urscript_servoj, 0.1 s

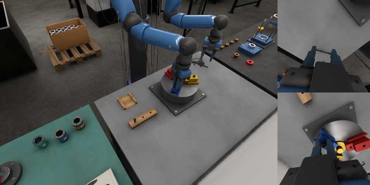R joints -37 31 67 0 -98 118, 511 105 140, 0 0 -100, -99 -16 0, 20. L joints 36 -13 119 0 -106 -72, 299 375 118, 0 0 -100, -59 -81 0, 46. Torso joints 845. Base. Camera 1010 -177 715, -64 10 -76, 17 99 -1
servoj([-0.6403, 0.5384, 1.1709, -0.0018, -1.7133, 2.0526]) # right
rq_move(201) # right
servoj([0.6296, -0.2254, 2.0841, 0.0007, -1.8556, -1.2609]) # left
rq_move(131) # left
set_torso([0.845])
set_base([0.000, 0.000, 0.0000])

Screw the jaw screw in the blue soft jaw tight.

servoj([-0.6414, 0.5388, 1.1727, -0.0036, -1.7144, 1.5818]) # right
